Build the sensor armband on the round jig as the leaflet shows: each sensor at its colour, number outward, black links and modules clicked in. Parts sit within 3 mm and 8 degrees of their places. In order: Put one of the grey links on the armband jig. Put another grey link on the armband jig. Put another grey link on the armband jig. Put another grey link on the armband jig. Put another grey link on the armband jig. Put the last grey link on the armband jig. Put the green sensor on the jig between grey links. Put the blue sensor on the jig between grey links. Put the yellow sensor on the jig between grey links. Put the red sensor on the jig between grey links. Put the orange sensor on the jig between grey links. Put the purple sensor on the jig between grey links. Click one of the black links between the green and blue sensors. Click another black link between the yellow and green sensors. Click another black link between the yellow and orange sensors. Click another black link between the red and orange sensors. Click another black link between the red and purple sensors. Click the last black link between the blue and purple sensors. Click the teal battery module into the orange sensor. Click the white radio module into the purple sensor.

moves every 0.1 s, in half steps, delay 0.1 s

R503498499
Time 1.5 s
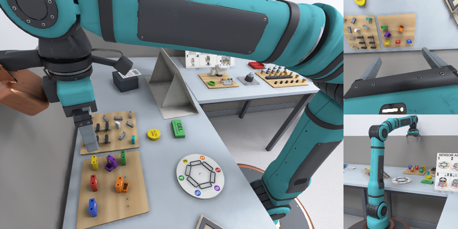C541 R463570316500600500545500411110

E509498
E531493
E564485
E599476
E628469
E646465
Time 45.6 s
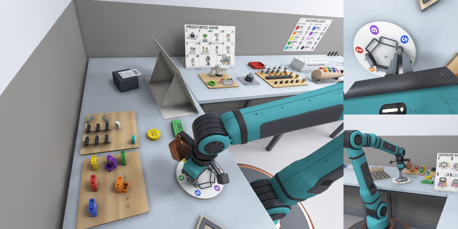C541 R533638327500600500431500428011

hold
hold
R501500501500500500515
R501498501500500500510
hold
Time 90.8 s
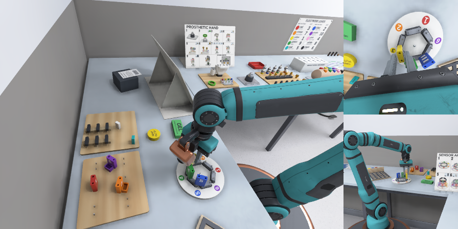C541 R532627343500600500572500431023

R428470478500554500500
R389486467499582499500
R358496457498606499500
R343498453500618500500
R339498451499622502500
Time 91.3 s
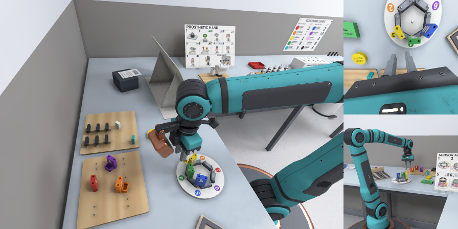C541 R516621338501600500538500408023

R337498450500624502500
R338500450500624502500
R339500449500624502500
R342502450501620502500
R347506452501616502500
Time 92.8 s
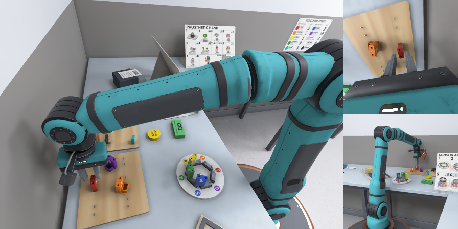C541 R452627319500600500404500471023

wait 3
R504496499
hold
hold
R502496499
hold
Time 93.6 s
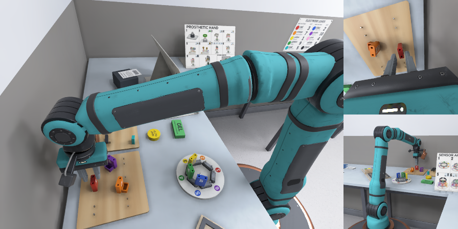C541 R453627319500600500404500471023

hold
R502514499
R501532498
R501540498
R502534499
R502520499
hold
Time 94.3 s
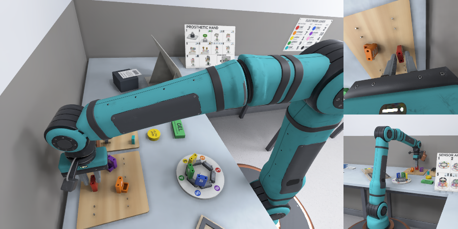C541 R452633319500600500404500471023

R502502501
R502500501500500500477
hold
hold
hold
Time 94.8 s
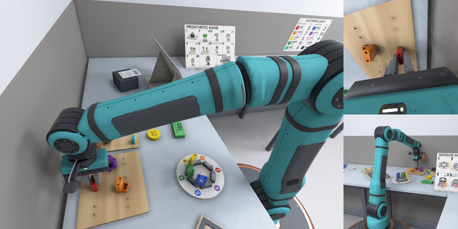C541 R452634319500600500404500471014

R502496499
hold
R502492499
R504472499
R510448501
R534424506
R563414513
R597424519
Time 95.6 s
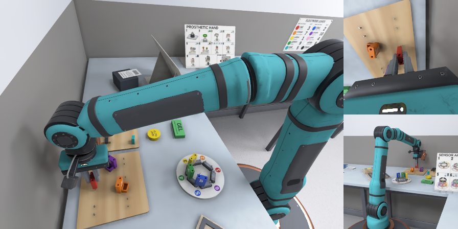C541 R454628319500600500404500471014

R621442522
R636464526
R644476528
R650486530
R652492529500502500500
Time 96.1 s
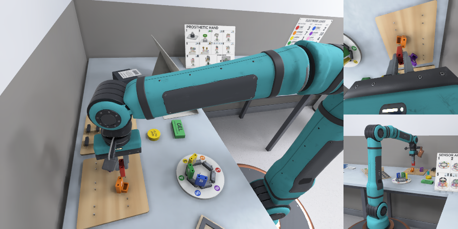C541 R478616324500600500404500471014

R655496527
R656498530
R656498531501500498500
R654498530
R652502529
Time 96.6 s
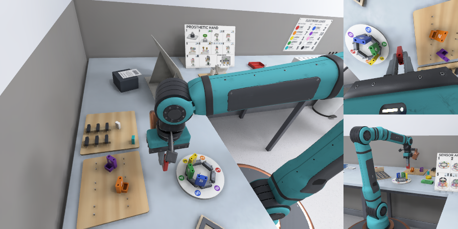C541 R510616330499600500404499472014

R648506528
R642514529
R632520526
R610532522
R587540517
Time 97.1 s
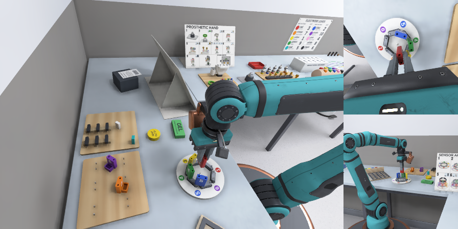C541 R540618336500600500404500472014

R553540511
R527532506
R510520503
hold
hold
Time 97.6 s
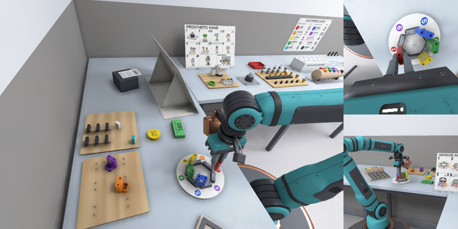C541 R552625338500600500404500472014

R500500500
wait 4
R499500502
R499500504
hold
hold
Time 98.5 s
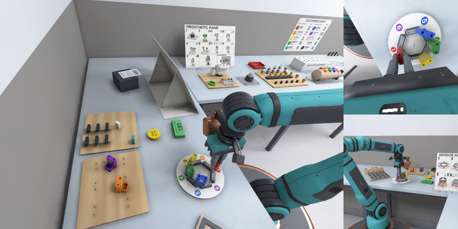C541 R552626338500600500404500472014

hold
R500510500
R500520500
R500528500
R499526502
R499516502
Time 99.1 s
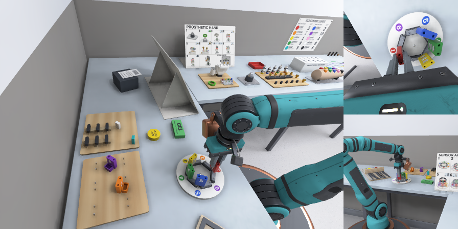C541 R552629338500600500404500472014

hold
R502502501
hold
hold
R502500501500500500514
R502500501500500500510
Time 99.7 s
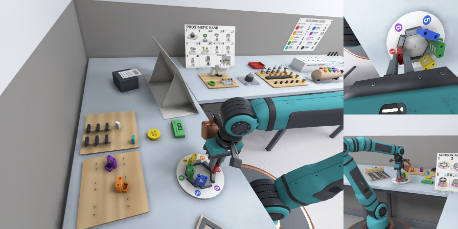C541 R552631338500600500404500472014

R500498500
R500492500
R500474500
R500454500
R498442501
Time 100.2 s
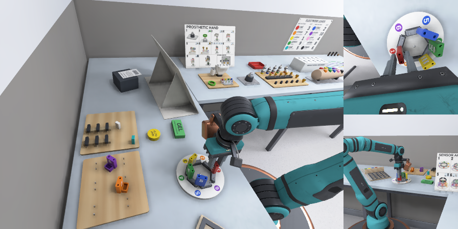C541 R552629338500600500404500472024

R488446499
R461466491500504500500
R426482481500508500500
R389494472498514499500
R366498468498518499500
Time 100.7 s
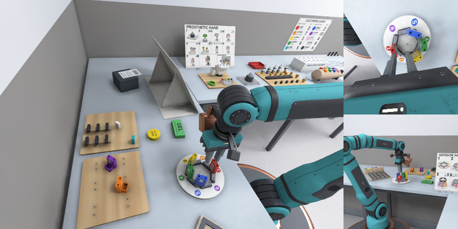C541 R544620336500600500403500475024

R354500466498520500500
R350500463500520500500
R351500462500518500500
R352500462500518502500
R352500462500518502500
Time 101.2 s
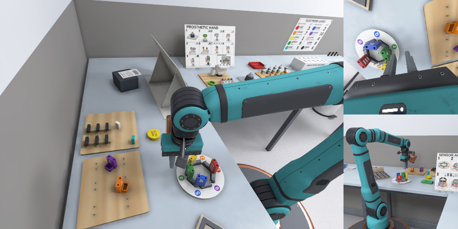C541 R510621328501600500401501489024

R353498464500520502500
R354500463500518502500
R360506465498518502500
R381516469498516502500
R406524476498512500500
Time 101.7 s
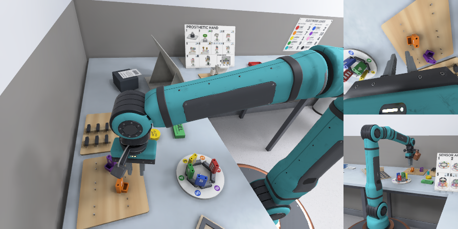C541 R482621321500600500400500502024

R444526486500508500500
R472524491
R494516496500502502500
R502508498
R502502500
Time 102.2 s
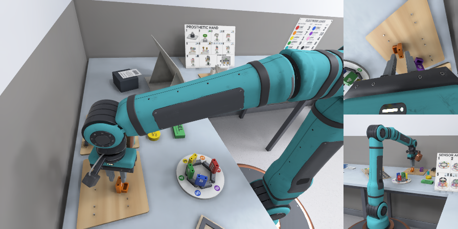C541 R472627319501600500400501506024

hold
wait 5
R504496500
hold
R504496498
hold
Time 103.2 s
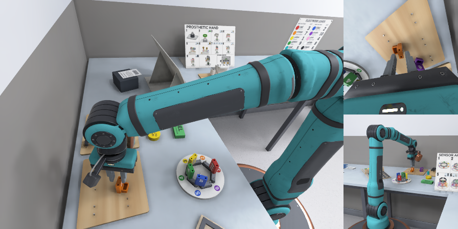C541 R472627319500600500400500506024

hold
hold
R502514500
R502530500
R502540500
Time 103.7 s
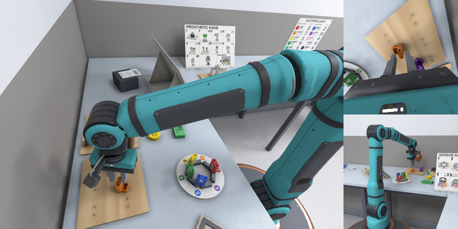C541 R472628318500600500400500506024

R502534500
R502520500
R502510500
hold
R502500500500498500476
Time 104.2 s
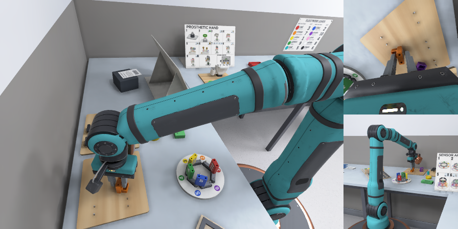C541 R472634318500600500400500506024

hold
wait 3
R502496500
R504492500
R504472500
R506448502
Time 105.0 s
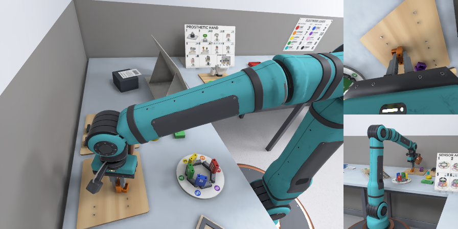C541 R472634319500600500400500505014

R516416505500492500500
R535400512500482500500
R569406525500462500500
R601430538500446500500
R626460548500432500500
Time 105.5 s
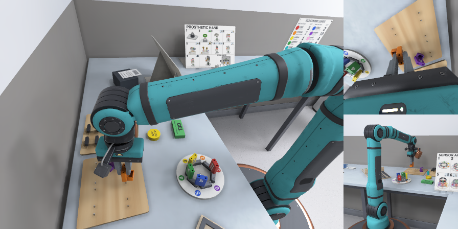C541 R481616322500600500401500488014

R639480553500424500500
R645494556502420500500
R646498555502420501500
R646498556502420501500
R645498556500420500500
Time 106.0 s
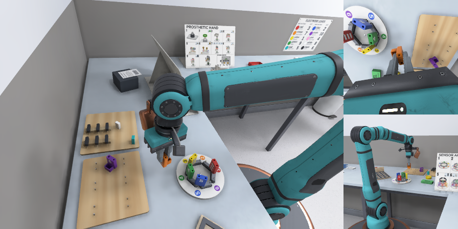C541 R508614332499600500419499441014

R646498556501418498500
R643500554501420499500
R627508550502430499500
R605522541502442499500
R569542527502462499500
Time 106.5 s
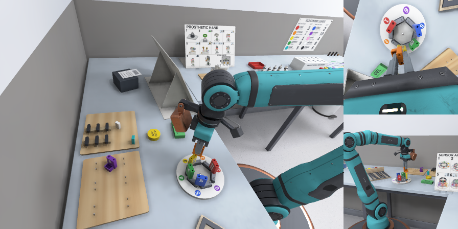C541 R539616344499600500467499406014

R537558515
R512556507500492500500
R503542503
R500522502
R500510500500500500500
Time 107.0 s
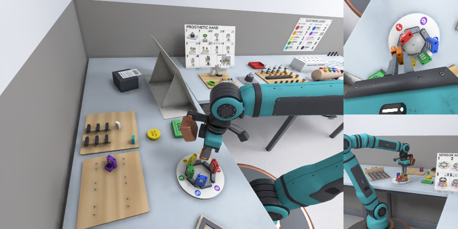C541 R544625346500600500476500403014

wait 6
R500498502
hold
hold
R502510501
R502520501
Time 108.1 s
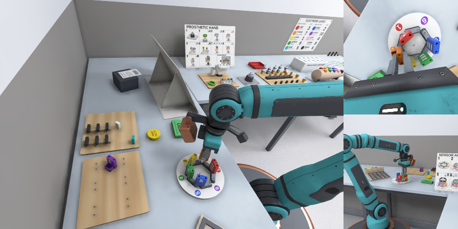C541 R543626346500600500476500403014

R502528501
R502526500
R502518500
hold
hold
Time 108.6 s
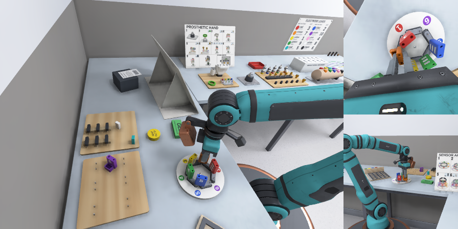C541 R544631346500600500476500403014

R500502502500500500514
R500500502500500500510
hold
R502492500
R502470500
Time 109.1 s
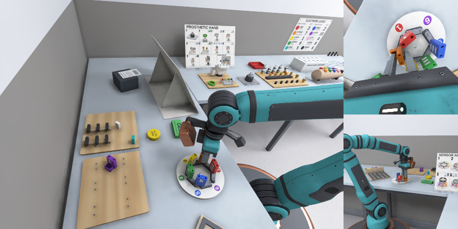C541 R543631346500600500476500403024

R498448500
R485438499500502500500
R467448498500504500500
R424468494500508500500
R384484490500512500500
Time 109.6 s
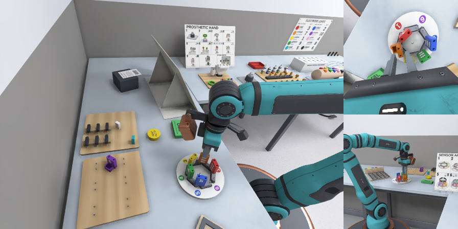C541 R542622346500600500475500403024

R350496488500514500500
R336500487500516500500
R332500485498516501500
R330500485498516501500
R333498484498516501500
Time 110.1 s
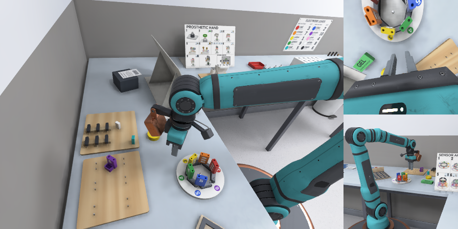C541 R512621344500600500466501406024

R333500485501516502500
R340504486501514502500
R347508487501514502500
R364516489499512503500
R386522489499512503500
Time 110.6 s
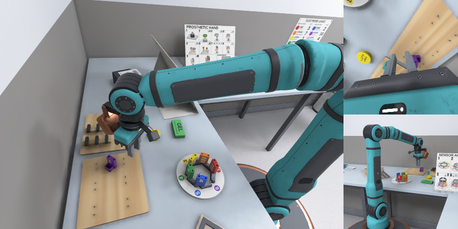C541 R474622340501600500455501411024

R424524492
R459522495
R486514499500502500500
R497506499
hold
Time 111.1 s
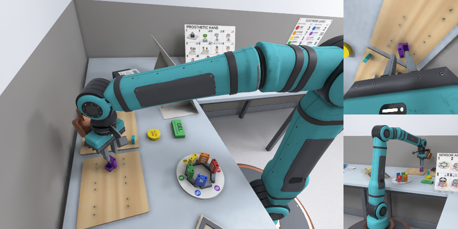C541 R461626339500600500451500413024

hold
R502498499
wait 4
R503496498
hold
hold
R503514498
R503530498
